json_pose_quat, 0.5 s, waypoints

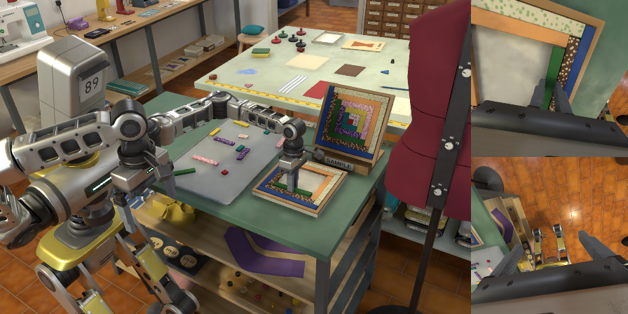R 394 -86 369, 0 0 -100, 0 -100 0, 110. L 415 485 39, 4 -12 -99, 0 -99 12, 18. Base. Camera 942 -504 927, -50 66 -56, 82 56 -8
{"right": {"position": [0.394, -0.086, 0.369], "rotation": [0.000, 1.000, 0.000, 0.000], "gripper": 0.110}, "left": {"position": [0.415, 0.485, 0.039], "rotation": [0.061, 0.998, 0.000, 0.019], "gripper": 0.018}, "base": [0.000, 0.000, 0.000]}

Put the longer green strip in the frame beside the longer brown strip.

{"left": {"position": [0.416, 0.485, 0.036], "rotation": [0.059, 0.998, 0.001, -0.001], "gripper": 0.029}}
